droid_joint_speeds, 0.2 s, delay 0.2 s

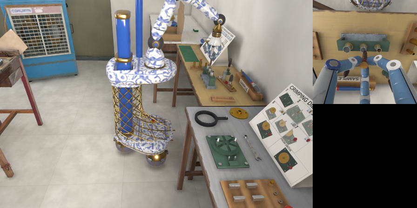R joints 3 13 -6 110 2 57 -73, 460 -55 999, 0 0 -100, 45 89 0, 12, tips 0 -15 145, 11 6 145, -12 7 145. Torso joints 515. Base. Camera -8 -1471 1572, 5 82 -57, 100 -4 4

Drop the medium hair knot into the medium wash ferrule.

[0.00, 0.00, 0.00, 0.01, 0.00, -0.01, 0.00, 1.00, 0.000, 0.000, 0.000, 0.000, 0.000, 0.000, 0.000, 0.000, 0.000, 0.000, 0.000, 0.000, 0.00]
